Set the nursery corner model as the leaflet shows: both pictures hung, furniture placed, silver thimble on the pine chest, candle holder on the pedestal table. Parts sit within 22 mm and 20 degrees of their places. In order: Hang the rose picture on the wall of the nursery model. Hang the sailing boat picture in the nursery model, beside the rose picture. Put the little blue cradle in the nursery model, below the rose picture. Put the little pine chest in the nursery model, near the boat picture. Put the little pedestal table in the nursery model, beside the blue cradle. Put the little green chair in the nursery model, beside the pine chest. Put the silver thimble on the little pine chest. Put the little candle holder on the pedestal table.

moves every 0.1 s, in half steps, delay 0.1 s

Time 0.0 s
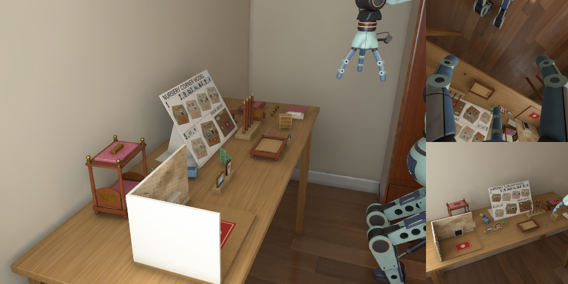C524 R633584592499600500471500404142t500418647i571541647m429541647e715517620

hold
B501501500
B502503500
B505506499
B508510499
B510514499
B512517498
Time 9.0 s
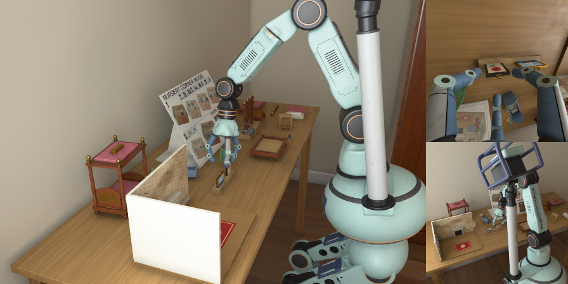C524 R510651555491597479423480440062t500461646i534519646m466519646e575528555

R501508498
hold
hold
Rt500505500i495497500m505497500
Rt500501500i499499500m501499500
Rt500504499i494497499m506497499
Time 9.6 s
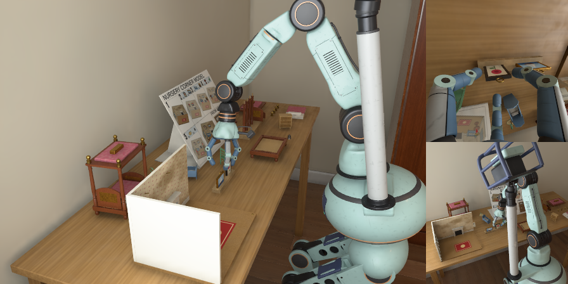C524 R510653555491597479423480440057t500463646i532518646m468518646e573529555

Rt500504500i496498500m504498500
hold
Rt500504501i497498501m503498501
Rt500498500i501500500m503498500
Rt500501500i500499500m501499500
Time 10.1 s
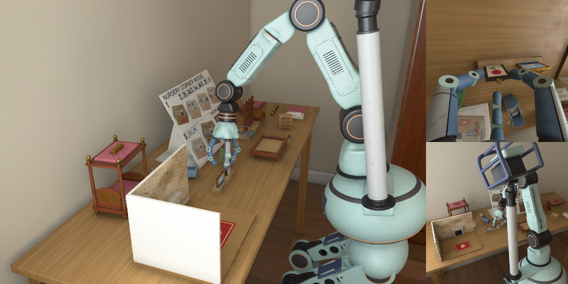C524 R510653555491597479423480440049t500467647i528517647m473516646e573529555

Rt500504499i495497499m503498499
Rt500506498i494496498m504498498
Rt500505499i494496498
Rt500505499i495495498m503498499
Rm502499500
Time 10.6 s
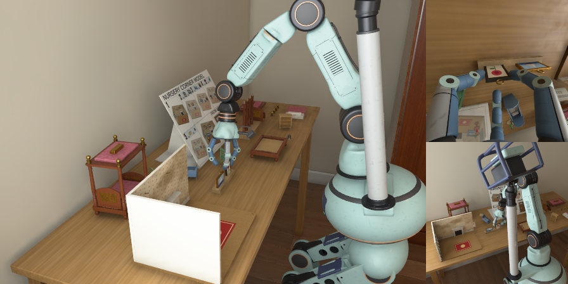C524 R510653555491597479423480440044t500468646i527517646m477513645e573529555

hold
hold
R500488500
R500472500
R499454496
R497438489
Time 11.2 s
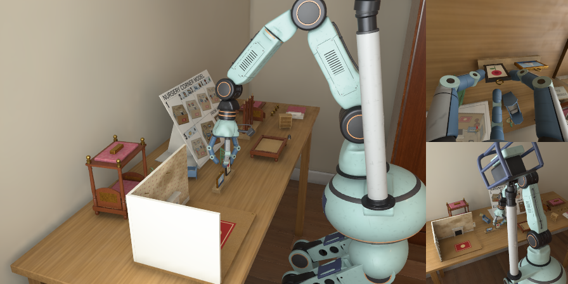C524 R510650555491597479423480440042t500468646i526517646m479512645e575528555

R489418470
R482406450
R473408429i496494499
R466416417499500498500
R460424409
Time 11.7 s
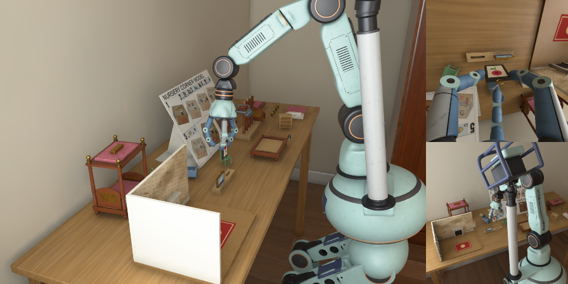C524 R505626542491597479423480440042t500468646i526517646m479512645e586522549

R454430407499500498500
R448434406
R444442405
R442454400498500499500
R439464393
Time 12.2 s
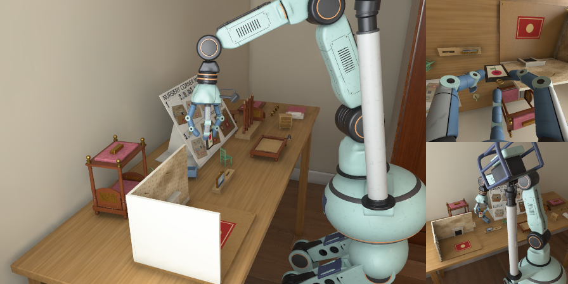C524 R494610520493598479422482440042t500468646i526517647m479512645e580524545

R440480389499500498500
R445492386i497493498
R448502385
R450510385
R450516383496500499500
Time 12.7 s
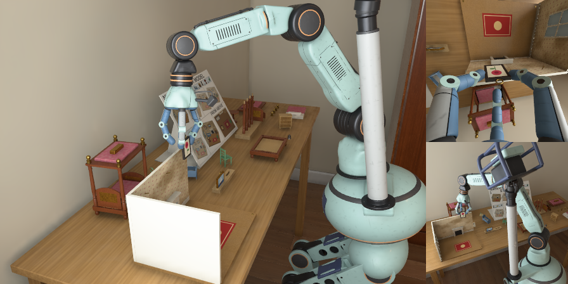C524 R478604490495598479422483440042t500468647i527516646m479512645e563535533

R450518383
R458518400
R466518417
R477512446
R487506470499500502500
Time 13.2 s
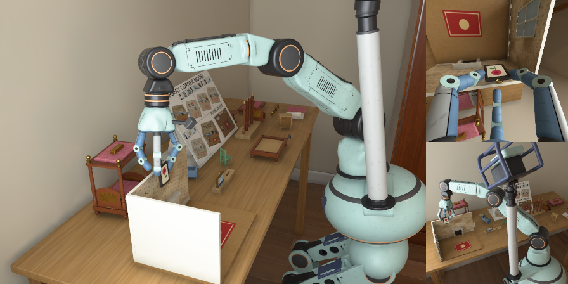C524 R467609462496598478422483440042t500468647i527516646m479512645e547556514

R495500488
R497500495
hold
hold
hold
